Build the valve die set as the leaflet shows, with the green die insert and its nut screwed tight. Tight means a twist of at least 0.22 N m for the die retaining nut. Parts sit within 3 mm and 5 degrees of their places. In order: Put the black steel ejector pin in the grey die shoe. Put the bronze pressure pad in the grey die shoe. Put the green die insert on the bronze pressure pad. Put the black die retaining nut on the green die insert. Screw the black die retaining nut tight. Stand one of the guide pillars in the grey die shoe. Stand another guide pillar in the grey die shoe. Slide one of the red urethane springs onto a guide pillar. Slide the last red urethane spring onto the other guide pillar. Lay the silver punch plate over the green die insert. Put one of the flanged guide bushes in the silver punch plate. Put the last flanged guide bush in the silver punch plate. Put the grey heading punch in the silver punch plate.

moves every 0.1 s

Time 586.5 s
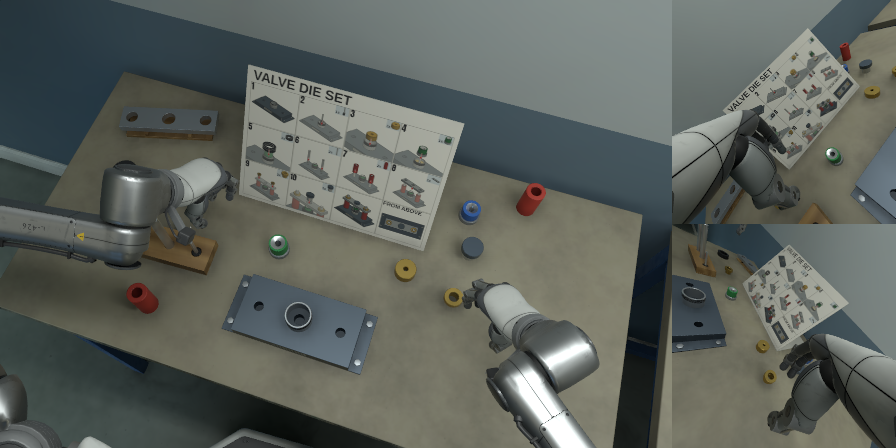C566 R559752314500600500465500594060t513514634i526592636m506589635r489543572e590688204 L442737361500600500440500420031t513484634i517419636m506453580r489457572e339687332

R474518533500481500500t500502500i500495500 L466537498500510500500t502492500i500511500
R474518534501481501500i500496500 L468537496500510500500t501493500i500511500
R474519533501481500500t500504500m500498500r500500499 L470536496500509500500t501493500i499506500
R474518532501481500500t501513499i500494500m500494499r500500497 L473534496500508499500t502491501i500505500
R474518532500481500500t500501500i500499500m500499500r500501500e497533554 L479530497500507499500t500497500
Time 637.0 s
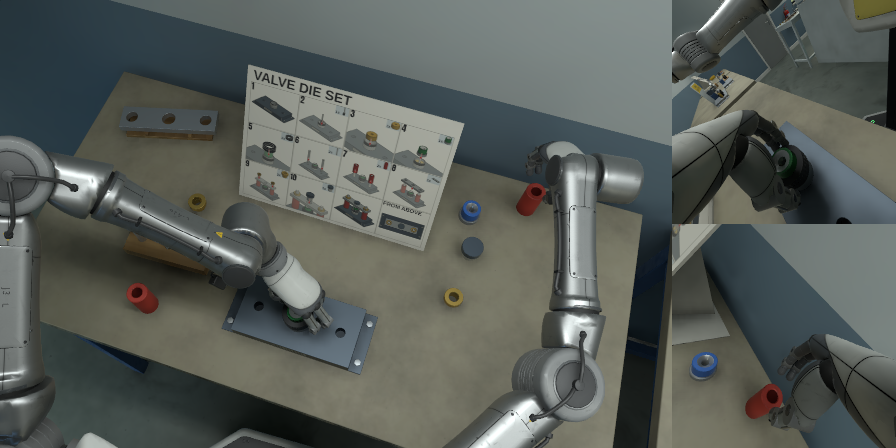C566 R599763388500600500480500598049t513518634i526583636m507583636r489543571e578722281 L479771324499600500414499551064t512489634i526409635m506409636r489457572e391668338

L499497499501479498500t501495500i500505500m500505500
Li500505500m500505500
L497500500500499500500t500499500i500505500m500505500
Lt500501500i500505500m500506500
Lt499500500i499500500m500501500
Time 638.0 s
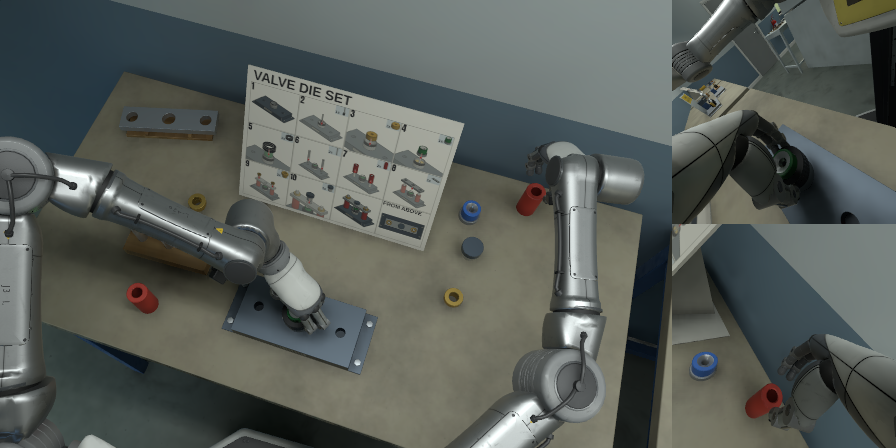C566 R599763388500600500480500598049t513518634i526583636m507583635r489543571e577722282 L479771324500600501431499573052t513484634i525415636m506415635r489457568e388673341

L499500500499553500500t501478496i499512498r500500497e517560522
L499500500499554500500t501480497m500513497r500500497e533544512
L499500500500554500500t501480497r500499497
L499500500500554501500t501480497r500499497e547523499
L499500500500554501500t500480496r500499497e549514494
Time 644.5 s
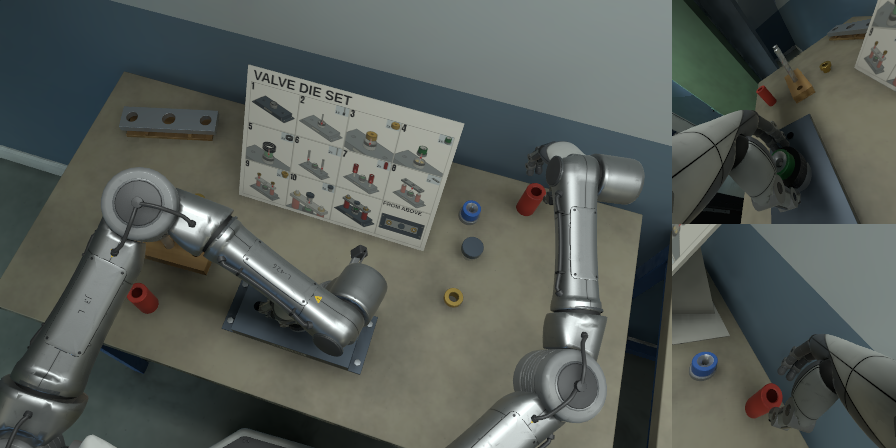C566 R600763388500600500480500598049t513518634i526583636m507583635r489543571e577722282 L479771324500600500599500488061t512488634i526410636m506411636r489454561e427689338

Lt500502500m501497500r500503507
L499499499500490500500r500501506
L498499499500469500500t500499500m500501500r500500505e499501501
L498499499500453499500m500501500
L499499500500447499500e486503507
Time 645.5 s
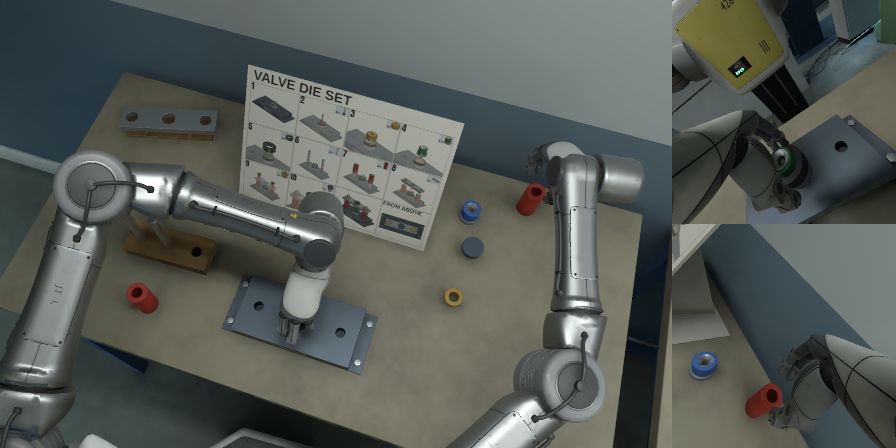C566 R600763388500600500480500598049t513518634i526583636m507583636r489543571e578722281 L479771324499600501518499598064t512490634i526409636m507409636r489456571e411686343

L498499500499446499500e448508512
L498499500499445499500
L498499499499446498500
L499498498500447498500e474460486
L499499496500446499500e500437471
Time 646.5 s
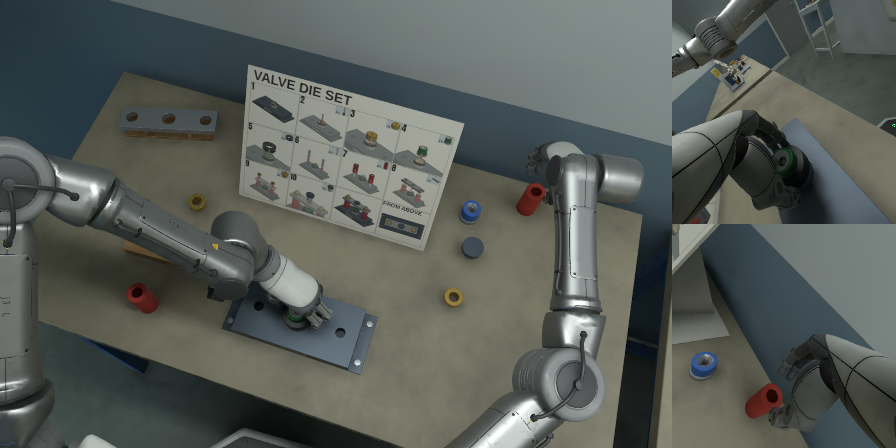C566 R600763388500600500480500598049t513518634i526583636m507583636r489543571e577722282 L479771324500600499409500542057t512487634i526413636m506414636r489456571e395659332

Lt500501500i500501500m500501500
Lt501491500i499504500m500504499r500500499
Lt501483498i499508499m500507498r500500497
L499499499500508500500t502477496i499511498m500510497
L499500498500529500500t501479496r500500497e476555533
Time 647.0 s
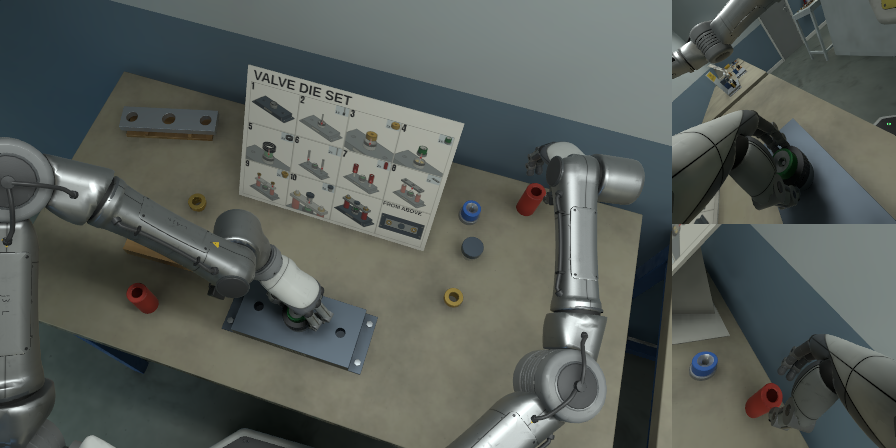C566 R600763388500600500480500598049t513518634i526583636m507583636r489543571e577722282 L479771323499600500414499551053t513485634i526416635m506417635r489456569e393661334

L498500499500546500500t501477496i499512498m500511497r500500497
L498499500500552500500t501476496m500510498r500500497e503570530
L498499500500553500500t501478497r500500497e526551517
L499499499499554500500t501480497i499514498m500513497r500499497e538537508
L498499499499554501500t500480497r500499497e545526501
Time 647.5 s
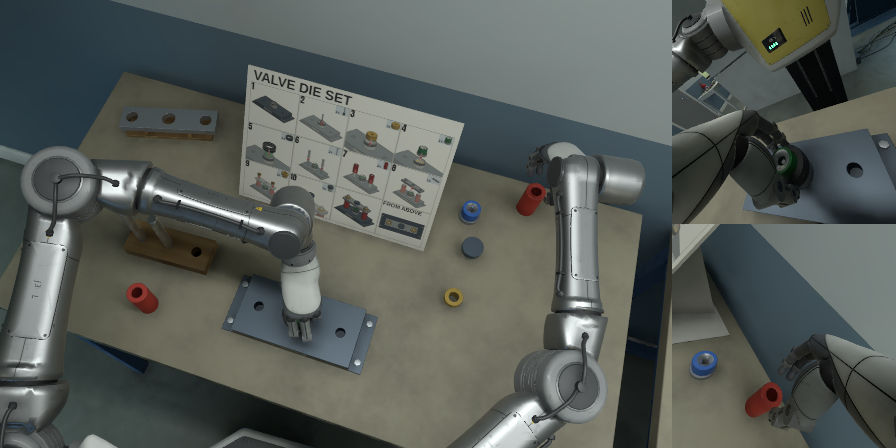C566 R600763388500600500480500598049t513518634i526583636m507583635r489543571e578722281 L479771323501600499495501600052t513483634i526414635m506416635r489456564e397691347

L498500500500554501500t500480496r500499497
L498499500501554501500t500479496e546513493
L498499500501553501500t500479496r500499498e543506490
L498499501501553501500t500479496m501513497
L498499501501554501500t500479496r499499499e533495487
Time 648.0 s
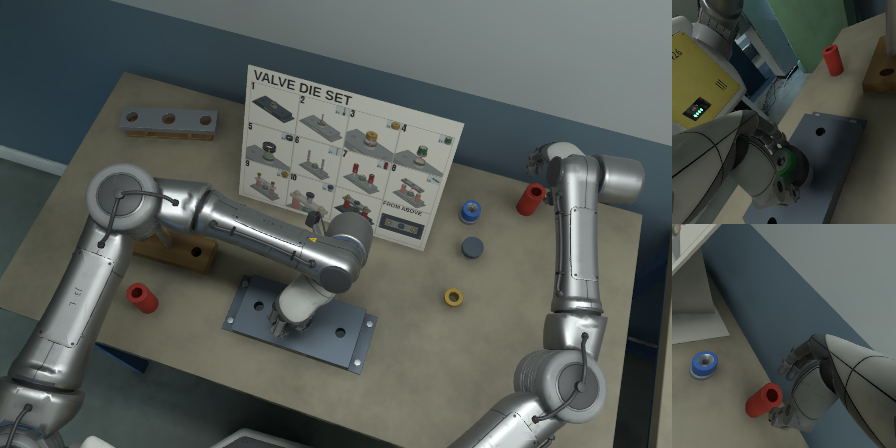C566 R600763388500600500480500598049t513518634i526583636m507583636r489543571e577722282 L479771323501600498582500557052t513483634i526415635m506416635r489454561e418698344

L499499501502553500500t500479496e530481484
L499499501502553500500t500479497e526473482
L499499502502546501500t500487498i499508499m501508498e516480487
L499499502501525501500t500498500i500501500m500501500
L499499502501508500500t500501500i500499500m500499500r501500500
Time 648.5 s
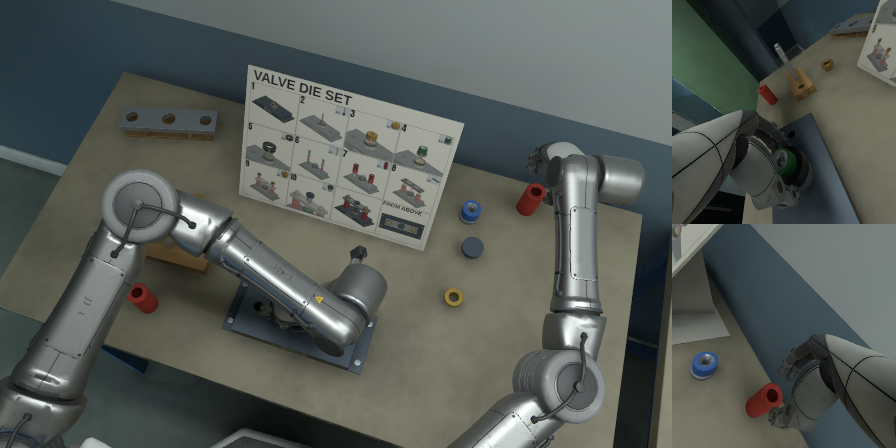C566 R600763388500600500480500598049t513518634i526583636m507583636r489543571e577722282 L479771323499600499599501488054t513485634i526414635m506415636r488454560e427689338

Li500499500
Li500499500m500499500
Lt500501500i500498500
Lt499504500i500496500m500497500
Lt499505500i500495500m501495500r500502504
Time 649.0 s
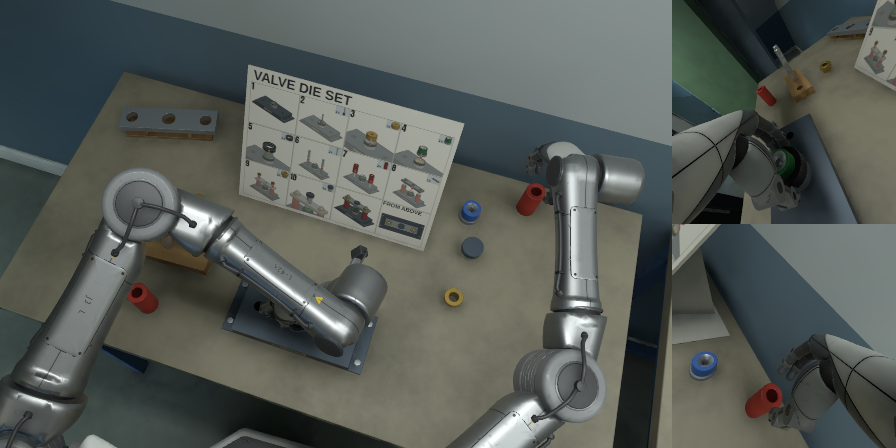C566 R600763388500600500480500598049t513518634i526583636m507583635r489543571e577722282 L479771324499600500599501488060t512488634i526411635m506411636r489454560e428689338

Lt499503500i499497500m501496499r500501506
Lm501498500r500501506
L499499499500486499500r500501506
L498499499500464499500m500501500r500501505e497504503
L498499500500450500500
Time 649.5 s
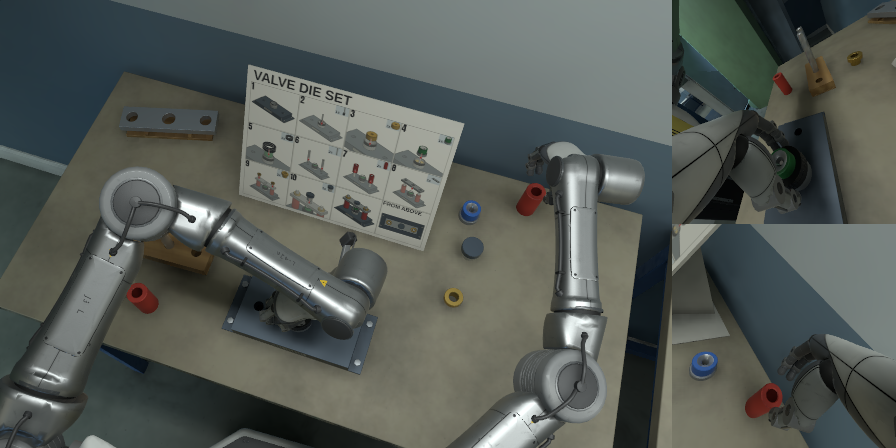C566 R600763388500600500480500598049t513518634i526583636m507583636r489543571e577722282 L479771324500600500597500522065t512490634i525409635m507408635r489456570e427689338

L499499500500447500500e486503507
L499500499499446500500r500500501e480500508
L498499499499446499500
L498499499499446499500e467496510
L498499500499446499500e461499511
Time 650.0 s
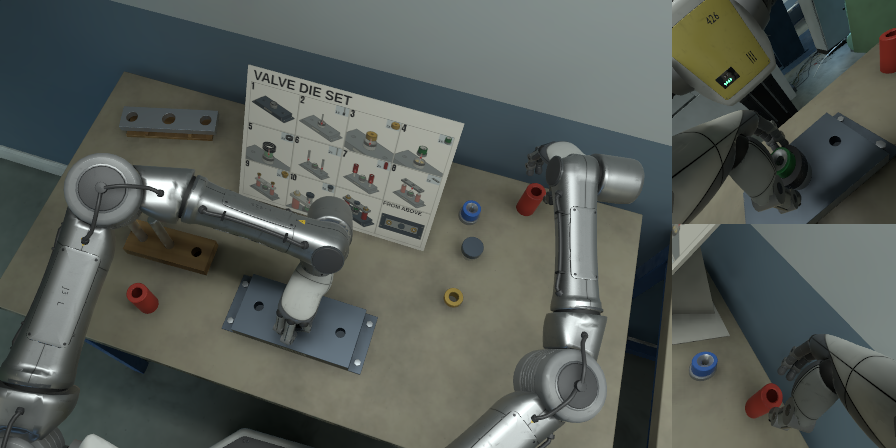C566 R600763388500600500480500598049t513518634i526583636m507583636r489543571e578722281 L479772324500600501533500594065t512490634i525409635m507409635r489456571e414687342

L499498500500446499500e454501511
L498499499500446499500e449504510
L498499499499446499500
L498499499499446498500e462476495
L499498498500446498500
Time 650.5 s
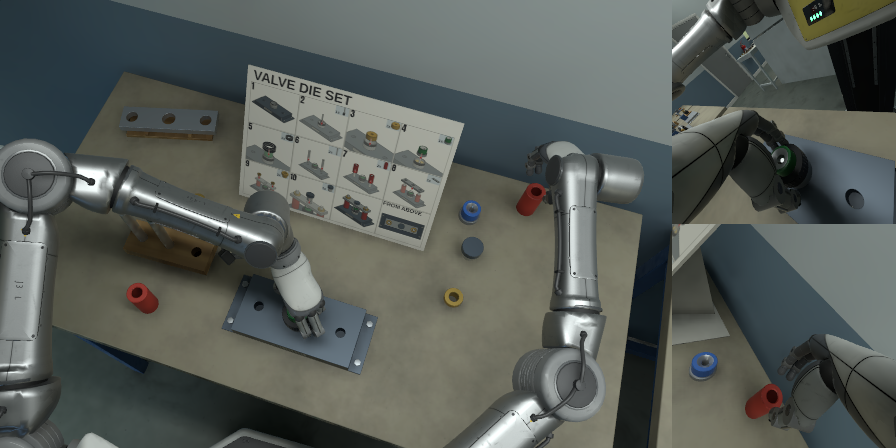C566 R599763388500600500480500598049t513518634i526583636m507583636r489543571e578722282 L479772324499600500438499578065t512490634i525409635m507409635r489456571e391681344

L500498496500447498500i500501500e505434468
L499498497500460498500t501496500i500504500m500504500
L498497500501481498500t501495500i500505500m500505500
L498499501500495499500i500505500m500505500
Lt500501500i500505500m500505500
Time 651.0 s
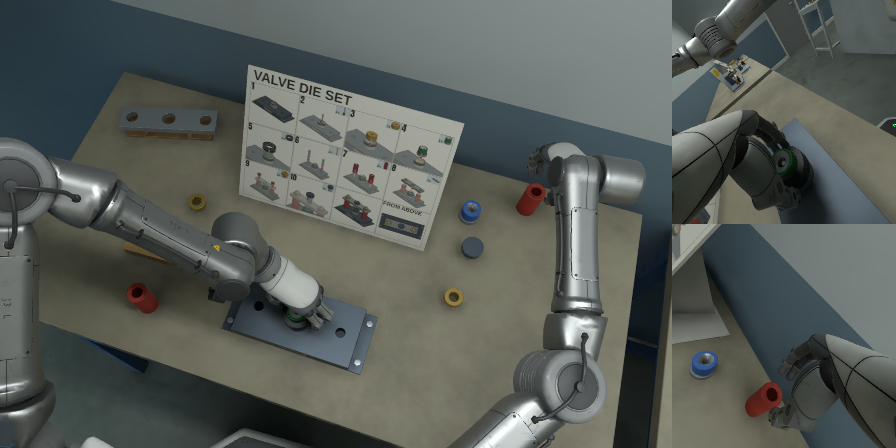C566 R600763388500600500480500598049t513518634i526583636m507583635r489543571e577722282 L479771324500600499409500541056t513486634i526414635m507414635r489456571e395659332

L498499500t500501500i500505500m500505500
Lt500501500i500501500m501500500
L499499498501500500500t501490499i499504500m500504499r500500499
Lt501482498i499508499m500507498r500500497
L499500498500512500500t501477497i499511499m499510498
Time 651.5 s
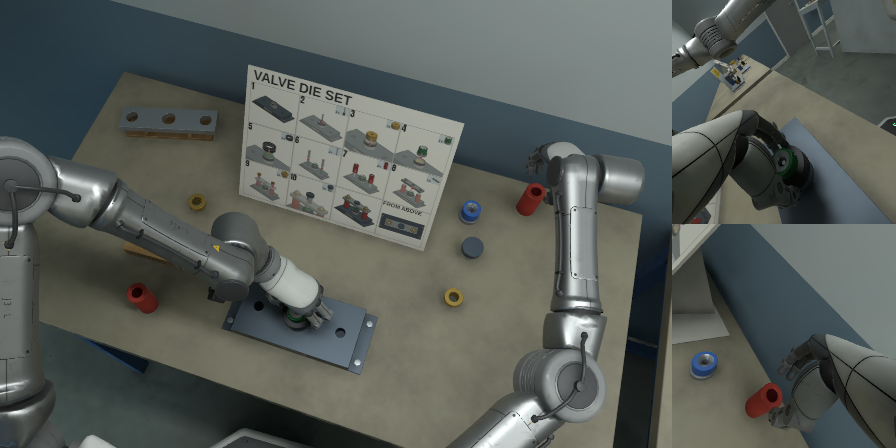C566 R600763388500600500480500598049t513518634i526583636m507583636r489543571e577722282 L479771324500600500410500544053t513485634i525415635m507416635r489456569e395658332

L499500498500533500500t501479497r500500497e473563538
L498500500500548500500t502476496i499511499m500510498r500500497e484577539
L498500500499553500500t501477496r500500497e508567527
L499500499499554500500t501479496i499513498m500512497r500500497
L498500499500554500500t500480497i499514498r500499497e539535507
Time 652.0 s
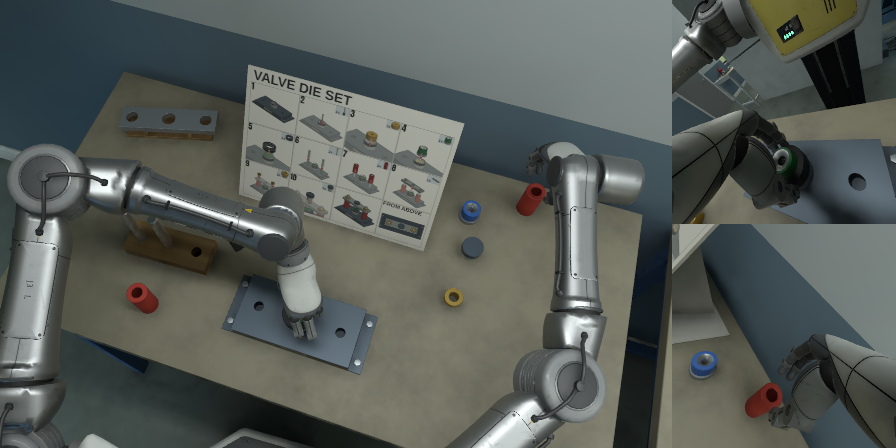C566 R600763388500600500480500598049t513518634i526583636m507583636r489543571e578722281 L479771324501600500468500595052t513483634i525414636m506416636r489456565e393689347

L498500500500555501500t500480497r500499497
L498500500500555501500t500480497r500499497e549519496
L498500501500554501500t500479496
L498500501501554501500t500480496r500499498e542508490
L498499501501554501500t500480496m501512497e539502488
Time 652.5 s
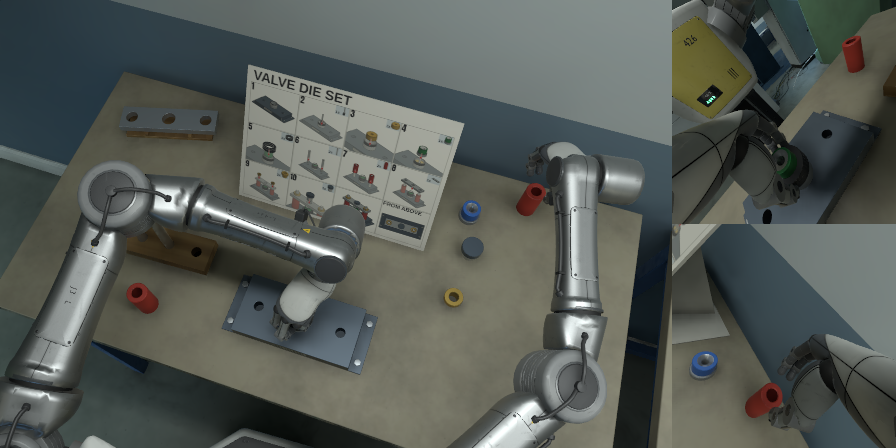C566 R600763388500600500480500598049t513518634i526583636m507583635r489543571e577722282 L479771323501600499564500577052t513483634i525414636m506416635r489455561e415697345

L499499501502554501500t500480497r499499499e534489485
L499499501502554500500t499479497e530479483
L499499502501554500500t499480497e523476484
L499499502501543501500t500489499i500507500m500506499
L499499502502522501500t500499500i500499500m499500500r501500500
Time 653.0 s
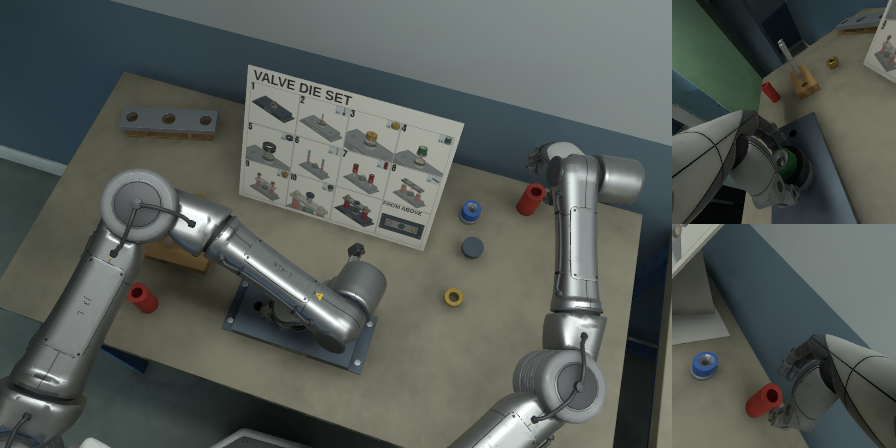C566 R600763388500600500480500598049t513518634i526583636m507583636r489543571e577722282 L478772323500600499600500490053t513484634i525414636m506416636r488454560e427689338

L500499502501506500500t500500499m500499500
Li500499500
L499499500t500500499i500499500m501500500
Lt500501500i500498500m501500500
Lt499505501i500495500m500496500r500501501
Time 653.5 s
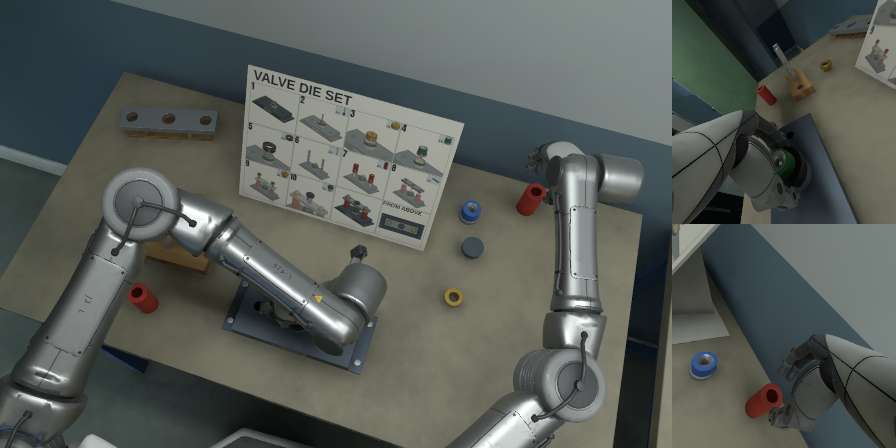C566 R600763388500600500480500598049t513518634i526583636m507583636r489543571e577722282 L479772324500600499599500489057t513486633i525412636m506413636r489454560e427689338

Lt499505501i500496500m500495500r500502505
Lt499503500m500495499r500501506
L499500500500488500500m501498500r500501506e501500499
L499500499500467500500m501500500r500501506
L499499499500452500500e492504505
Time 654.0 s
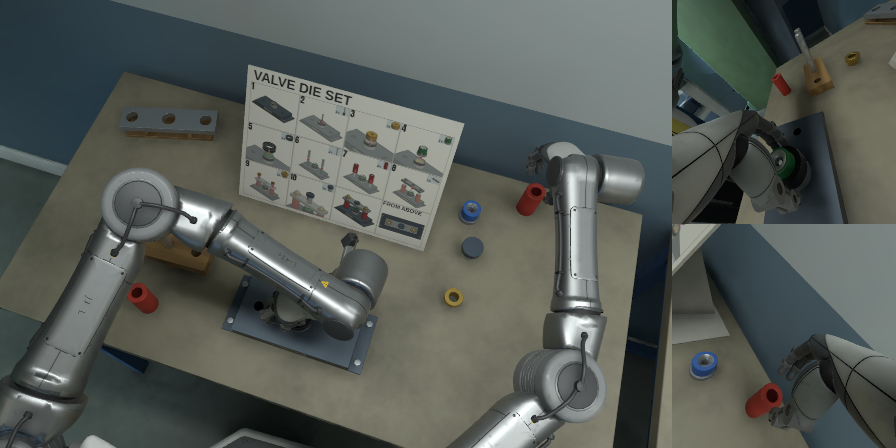C566 R600763388500600500480500598049t513518634i526583636m507583636r489543571e577722282 L479772324500600500599500511065t512490634i525408636m507408636r490456568e427689338

L498499500500447500500m500501500
L498499500500446499500r500500501e480501509
L498499499500446499500r500500501
L498499499499446499500e468497510
L498499499499446499500
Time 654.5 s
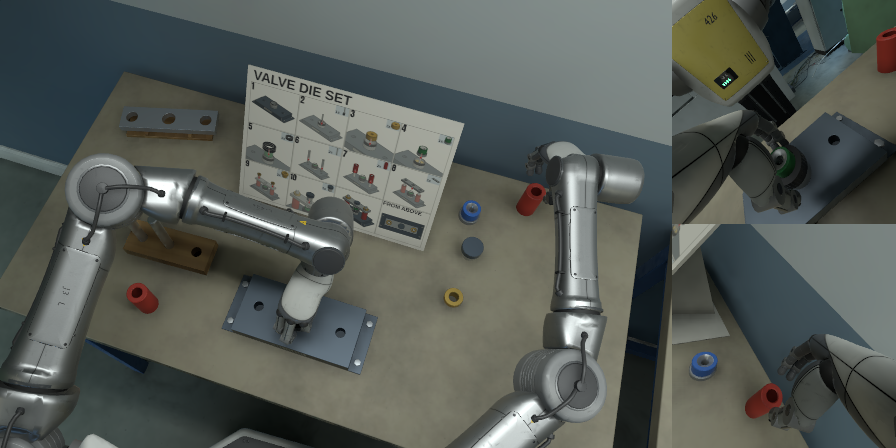C566 R600763388500600500480500598049t513518634i526583636m507583636r489543571e578722282 L479772324500600501535499594065t512490634i525408636m507409636r490457571e414687342

L499499499499446499500e454504512
L498499499499446499500e448511513
L498499499499446499500
L498499499500446498500e462475495
L499498498500447498500e479454483
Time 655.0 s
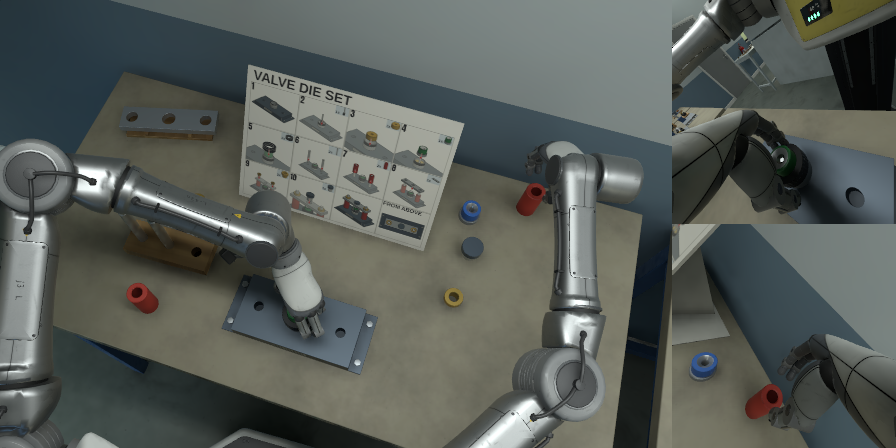C566 R599763388500600500480500598049t513518634i526583636m507583636r489543571e577722282 L479772324499600500439499579065t512490634i525408636m507409636r490457571e391682344

L500498496500447498500
L499498497500458498500t501496501i500502500m500504500
L498497499500479498500t501494501i500504500m500505500
L497499500500494499500m500505500
L497500501t500501500i500504500m500505500
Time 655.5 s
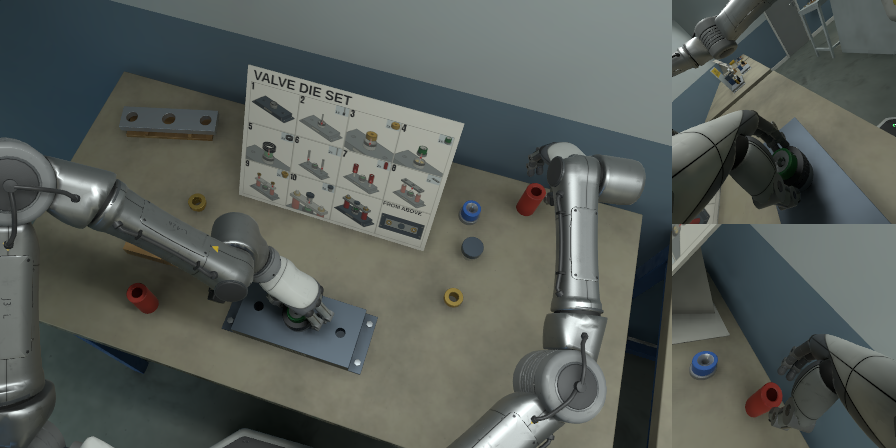C566 R600763388500600500480500598049t513518634i526583636m507583635r489543571e577722282 L479772324500600499409500541057t513486635i525412636m507414636r490457571e395659333

Li500504500m500506500
Li500505500m500501500
Lt501489498i500505499m500505498r500500499
Lt502476496i499510498m500510496r500500497
L498500498500509500500t503467493i499514497m499515495e492517512
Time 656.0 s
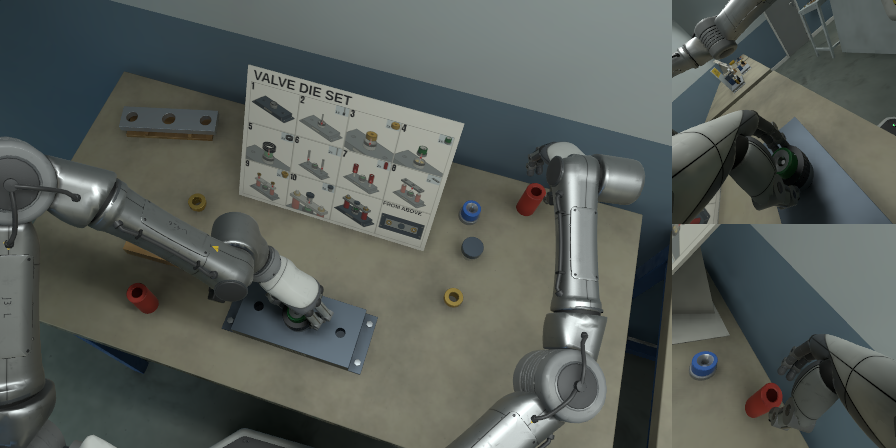C566 R600763388500600500480500598049t513518634i526583636m507583636r489543571e577722282 L479772324500600500410500543052t513484634i525415635m507416635r490456569e395659332

L499499498500526500500t502470494r500500497
L498499499500539500500t502468493i499517497m500516496r500500497e479568537
L498499500500544500500t502467493i499515498r500500497
L498499499500545500500t502469493i498517497m500517496r500500497e515552519
L498499499499545500500t502470493i498518497r500499497e527537510
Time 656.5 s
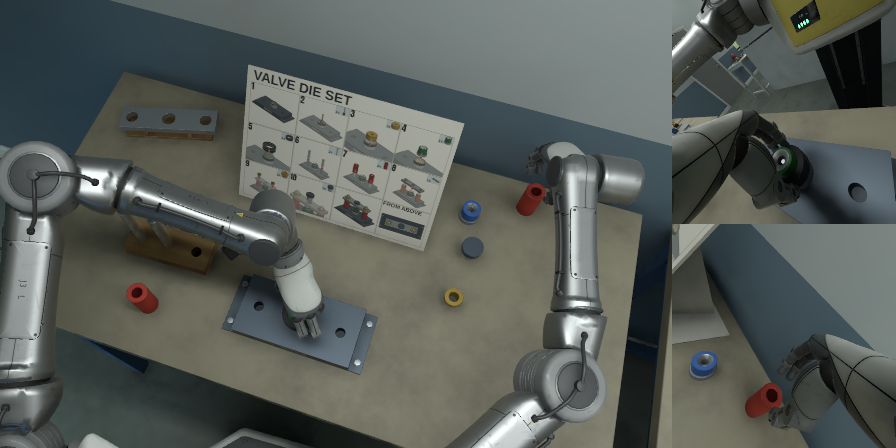C566 R600763388500600500480500598049t513518634i526583636m507583636r489543571e578722281 L479772324500600501463500593051t513483634i526415635m507416635r490456565e391686346

L498500499499545500500t502470493r500499497
L498500500500545501500t502470493r500499497e539522501
L498499500500545501500t502470493
L498499500501545501500t501470493r499499498e540511494
L498500501501543501500t501470493
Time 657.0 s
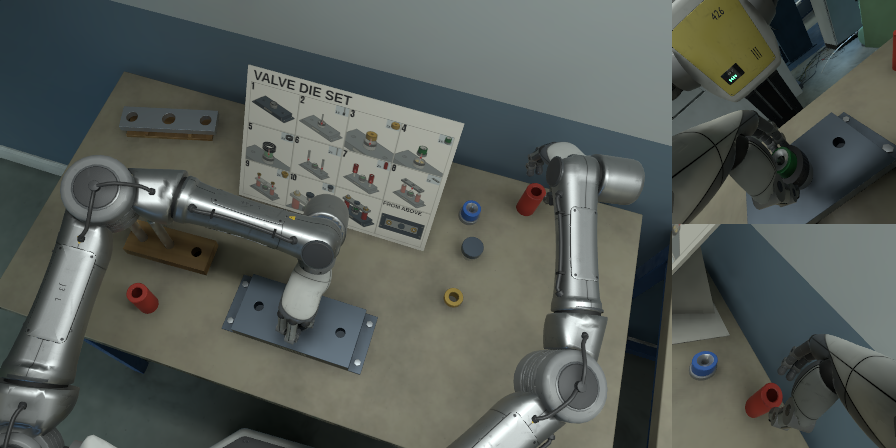C566 R600763388500600500480500598049t513518634i526583636m507583636r489543571e578722281 L479772323501600499544500590051t513483634i525414635m506416635r489455561e409696346

L498499501501541501500t501470493r500498499e533503491
L497499501501539501500t501470493
L496500503501539501500t501471493
L496500504501539500500t500471493i499520497e523493490
L497500504502539500500t500470493e521481487
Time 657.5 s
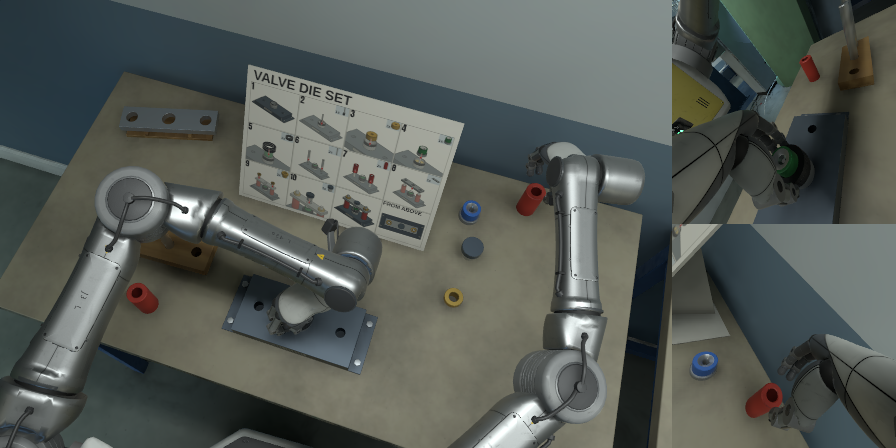C566 R599763388500600500480500598049t513518634i526583636m507583636r489543571e577722282 L479772322501600498592500539050t513482634i525414635m504418635r489453560e422696342

L498500504502539500500t500470493i499519497e520478486
L498500503502539500500t500470493e515481488
L499500501502532500500t499470493
L499499504502517500500t499470493
Lt499470493m502516495
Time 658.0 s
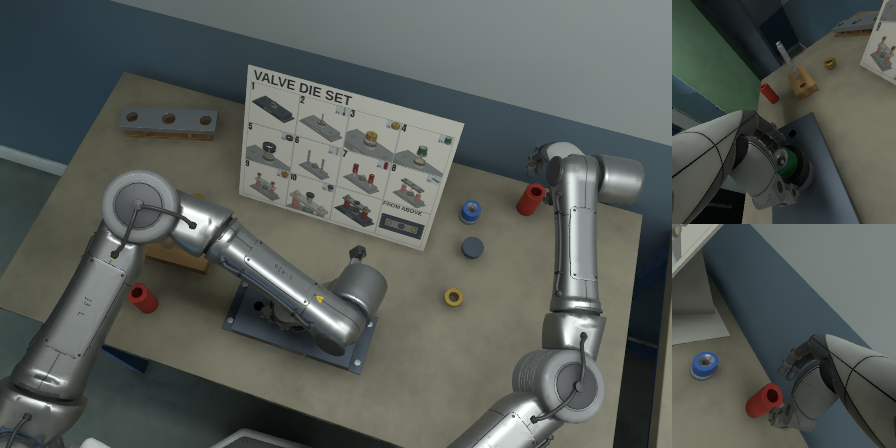C566 R599763388500600500480500598049t513518634i526583636m507583636r489543571e577722282 L479772323499600499600501491051t513483634i524415635m505417635r489453560e428689338

Lt499469493
L499499503501502499500t498469492
Lt498469492
Lt498469492
Lt498483497i500510499m501509498
Lt500498500i500501500m500501500
Lt500501500i500499500m500499500
